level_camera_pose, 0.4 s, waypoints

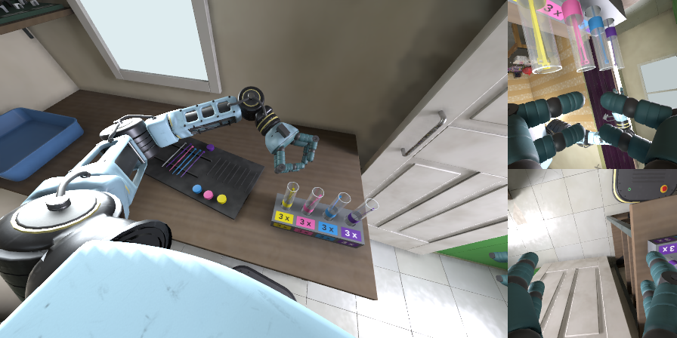R 466 315 4, 0 100 0, -90 0 44, 112, tips 19 -66 131, 19 66 131, -19 66 131, -19 -66 131. L 134 343 255, 64 39 -66, 76 -24 60, 13, tips 19 15 110, 19 -14 109, -19 -15 109, -19 15 109. Base. Head 26 53. Camera 566, 0 80 59, 100 0 0
R616579251500600500410500544112t500500500i500500500m500500500r500500500 L534586314564539434576476560013t500500500i500500500m500500500r500500500 B500500500 E500500

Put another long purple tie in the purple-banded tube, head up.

R617579251500600500410500544112 L501597334546568443589465530013
